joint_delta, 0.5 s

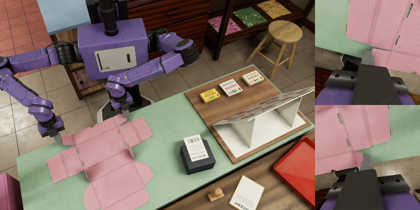R joints 124 75 63 119 -57 -97 57, 471 -313 53, 21 3 -98, 24 -97 2, 0. L joints 119 16 71 117 -51 -91 141, 377 4 20, 17 11 -98, 33 -94 -5, 0. Torso joints 566. Base. Camera 1046 30 1031, -57 11 -82, 20 98 -1

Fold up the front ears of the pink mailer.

R468368508457637465552500 L435541525455563490398500 B500500500
